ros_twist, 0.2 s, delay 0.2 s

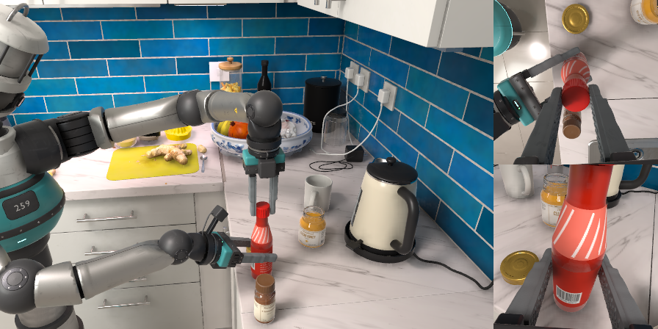R 474 337 980, 36 84 -40, 92 -39 2, 49. L 471 330 1098, 0 0 -100, 67 75 0, 30. Camera 874 -238 1562, -55 70 -45, 79 62 0

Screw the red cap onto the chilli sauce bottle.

right_twist: {linear: {x: 0.000, y: 0.000, z: 0.000}, angular: {x: 0.00, y: 0.00, z: 0.00}}
right_gripper: {position: 0.039}
left_twist: {linear: {x: -0.001, y: 0.001, z: -0.004}, angular: {x: 0.00, y: 0.00, z: 0.00}}
left_gripper: {position: 0.000}
